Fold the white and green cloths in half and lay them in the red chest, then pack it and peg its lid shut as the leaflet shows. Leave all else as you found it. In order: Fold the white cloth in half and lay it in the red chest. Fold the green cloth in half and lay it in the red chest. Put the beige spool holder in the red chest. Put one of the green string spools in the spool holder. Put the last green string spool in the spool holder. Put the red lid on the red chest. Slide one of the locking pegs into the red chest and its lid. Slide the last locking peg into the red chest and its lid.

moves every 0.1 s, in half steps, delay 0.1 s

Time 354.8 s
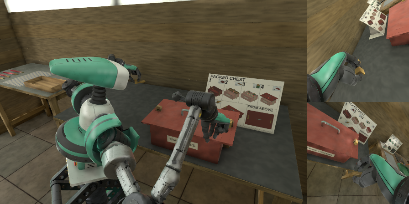C528 R542609385500600500572500570020t515530624i524565625m506564625r490540566l478539560e485612315 L454617560521598504404521479016t515469624i524439626m506438625r490457556l478459551e350614532

B477490581
B478490578
B480491573
B481492567
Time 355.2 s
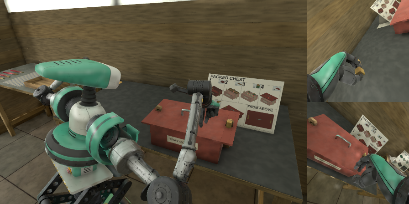C528 R540608409500600500553500585020t515530624i524565625m506564625r490540566l478539560e502612328 L414617558519598509412521457016t515469624i524439626m506438625r490457556l478459551e319614506

B483493561
B485494554
B487495546
B489495538
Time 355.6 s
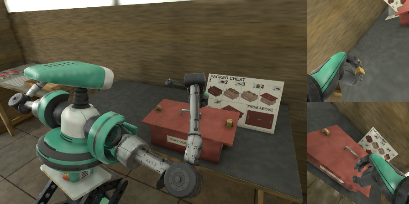C528 R535608427500600500536500593020t515530624i524565625m506564625r490540566l478539560e513612340 L383616550517598513422521442016t515469624i524439626m506438625r490457556l478459551e300614482

B492496529
B495498518
B497500508
hold
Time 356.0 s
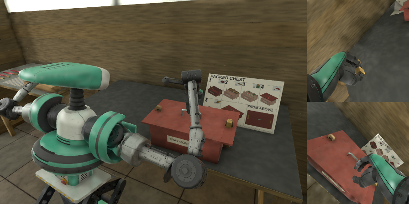C528 R532608435500600500528500596020t515530624i524565625m506564625r490540566l478539560e517612346 L370616544516598514427521435016t515469624i524439626m506438625r490457556l478459551e293614469

hold
hold
Lt502489497
hold
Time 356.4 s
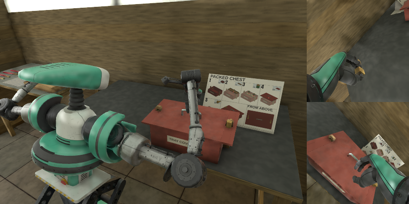C528 R532609435500600500528500596020t515530624i524565625m506564625r490540566l478539560e517612347 L369616544516598514427521435016t515469624i524439626m506438625r490457556l478459551e292614468

hold
R494504529500496500500t500505500i500497500m500496500 L521490485
R490510560500492500500m500495500 L546480468500498500500
R489516586500482500500t500505500i500496500m500495500 L571482455500496500500
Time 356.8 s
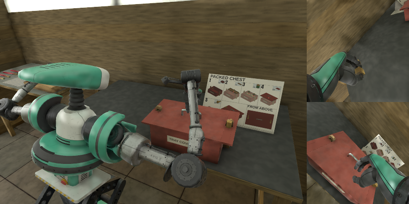C528 R531609437500600500527500596019t515530624i524564625m506564625r490540566l478539560e517611348 L370616542516598514427521435016t515470624i524439626m506438625r490457556l478459551e292614469

R487520597500472500500t500504500i500496500m500495500 L582490447500494500500
R484520603500468500500t500503500i500496500 L586496441500494500500
R483520605501466502500i500496500 L588498440500492500500
R483520605501466502500t500504499i499499500m500498499l500500499 L588502440499492498500
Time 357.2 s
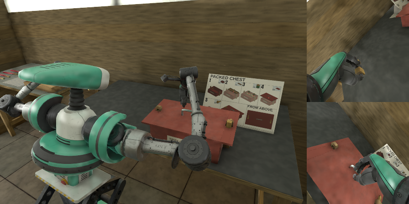C528 R529612457500600499510500600007t515536624i524559625m506557625r490540566l478539560e524604360 L387613532515598515430521432016t515470624i524439626m506438625r490457556l478459551e295610475

R484522603503468500500t501512496i499496499m500494498r500500498l501500498 L588504440499494498500
R484522603502468499500t500499500i500499500m500501500r500500501l501500500e511470586 L586504441499494498500
R484522603502466499500t500497501m500502501r500500501 L586504441499494498500
R484520603503466500500r500500501l500500501 L589504442498492501500e585460584
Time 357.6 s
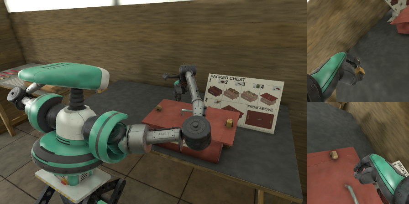C528 R525617479500600499485501599000t516543623i523556625m506554624r490540565l479539559e528598378 L405614519514598516434521428016t515470624i524439626m506438625r490457556l478459551e303605489

R484524603503466500500 L589506442498492501500e601454582
R484526603503466500500 L588506440500492500500e608452572
R485530601500468500500 L585510440500494500500e617456560
R484528593502470499500 L586508441499494498500e627456548
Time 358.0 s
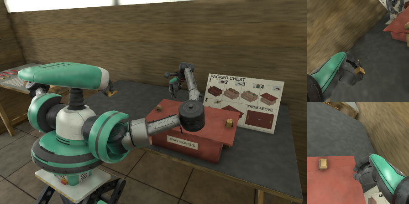C528 R522622501500600500461500592004t515538624i524556625m506556625r490540566l479539560e527595400 L423616507513598516438520424016t515470624i524439626m506438625r490457556l478459551e323596506

R486530582503472500500 L588508440499494498500e631456535
R489528563503476500500 L586508439502492499500
R494526542502482499500 L586510439502492499500
R497516520 L586512439500494500500
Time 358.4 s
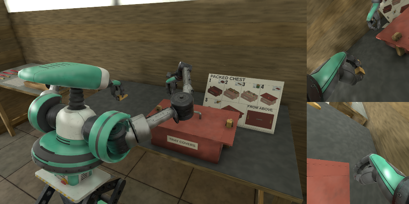C528 R519628518500600500443500583004t515538624i524556625m506556625r490540566l479539560e521597420 L442617495512598517442521421016t515470624i524439626m506438625r490457556l478459551e351587514

L588510440500494500500e625468480
L586510439500494500500
L585512440499494498500e608470458
L585514440500494497500e600466446
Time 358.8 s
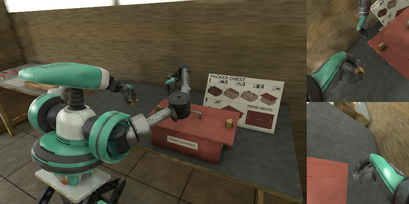C528 R519631521500600500440500580004t515538624i524556625m506556625r490540566l479539560e519598424 L460620482511598517446520418016t515470624i524439626m506438625r490457556l478459551e378581511

L583516444502494499500e596476442
R500498500 L577520446500494500500e590494443
L569522452499494498500e572488442
L551522465499496498500e548482450
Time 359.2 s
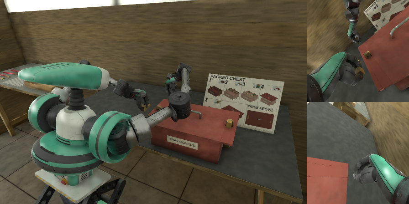C528 R519630521500600500441500580004t515538624i524556625m506556625r490540566l479539560e519598424 L478623470510598518450520416016t515470624i524439626m506438625r490457556l478459551e399576499

L533518478500498497500e531492467
L516512488e517498483
L506506495e506502495
hold
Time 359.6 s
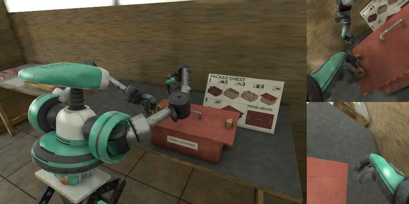C528 R519630521500600500441500580004t515538624i524556625m506556625r490540566l479539560e519598424 L486628464510598518453521414016t515470624i524439626m506438625r490457556l478459551e407574491

hold
hold
L500498500500498500500
R500502500 L500500500
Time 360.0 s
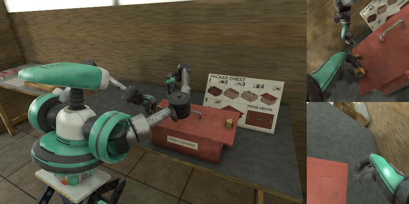C528 R519630521500600500441500580004t515538624i524556625m506556625r490540566l479539560e519598424 L486628464511598518453521414016t515470624i524439626m506438625r490457556l478459551e407574491

R499512498 L502504503494496499500
R499524498 L504508509492494499500
R499530498 L505508514490494497500
R498530497500498500500 L507508512492496499500
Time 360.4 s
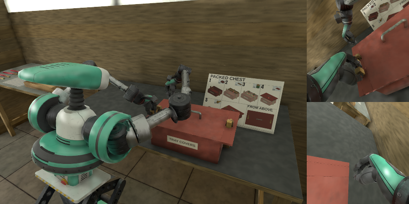C528 R519634521500600500441500580004t515538624i524556625m506556625r490540566l479539560e520599423 L487629465511598514456518412016t515470624i524439626m506438625r490457556l478459551e407575492

R498526497 L506504511
R498524497 L506500511
R498514497 L507500512
R499506498 L507500512
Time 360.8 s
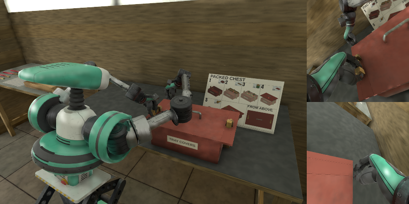C528 R519639520500600500440500580004t515538624i524556625m506556625r490540566l479539560e521602422 L489630468511599512457515411016t515470624i524439626m506438625r490457556l478459551e407577494

L503500508
hold
R500498500
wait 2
Lt500489497
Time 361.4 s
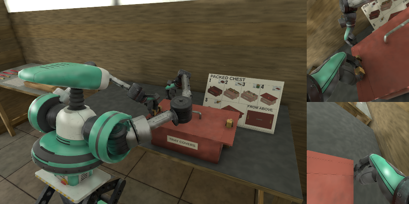C528 R519640520500600500440500580004t515538624i524556625m506556625r490540566l479539560e521602422 L489630469511599512457515411016t515470624i524439626m506439625r490457556l478459551e406578494

Lt500494499i500503499m500502499
Lt501500500i500501500m500501500
Lt500501500i500499500m500499500
Lt500501500i500498500m500498500
Lt500501500i500497500m500497500
Lt500502500i500497500m500497500
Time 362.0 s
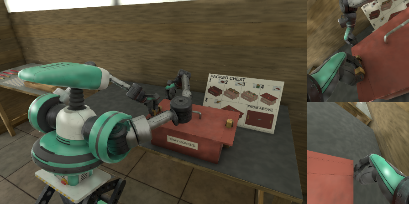C528 R519640520500600500440500580004t515538624i524556625m506556625r490540566l479539560e521602422 L489630469511599512457515411020t515472625i524437626m507437625r490457556l478459551e406578494

Lt500504500i500494500m500495500r500501502l500501501
Lr500502506l501502505
Lt500501500i499497500r500501505
Lr500501503
